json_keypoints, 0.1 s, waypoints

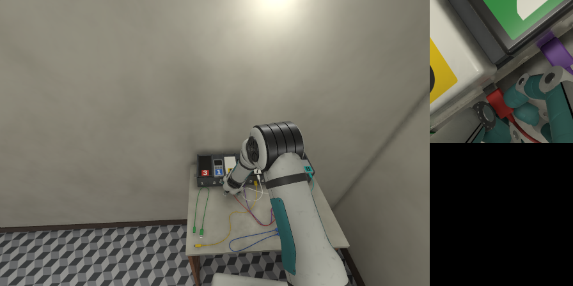R 638 179 34, 45 7 -89, -89 -8 -46, 29, tips 0 28 99, 14 -2 134, 13 16 136, -12 14 136, -14 -2 134. Base. Camera 25 198 922, 72 8 -69, 11 -99 0
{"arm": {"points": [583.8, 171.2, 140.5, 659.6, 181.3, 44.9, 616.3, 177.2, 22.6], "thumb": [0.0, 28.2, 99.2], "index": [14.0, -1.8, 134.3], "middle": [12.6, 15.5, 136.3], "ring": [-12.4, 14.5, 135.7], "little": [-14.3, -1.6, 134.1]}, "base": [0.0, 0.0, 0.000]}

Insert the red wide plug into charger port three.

{"arm": {"points": [585.0, 171.2, 140.8, 654.2, 180.9, 41.8, 623.6, 177.7, 26.1], "thumb": [0.0, 28.1, 99.8], "index": [8.9, 0.5, 131.1], "middle": [8.3, 12.0, 133.6], "ring": [-8.0, 11.3, 132.6], "little": [-9.9, -0.1, 131.2]}, "base": [0.2, -0.1, 0.000]}
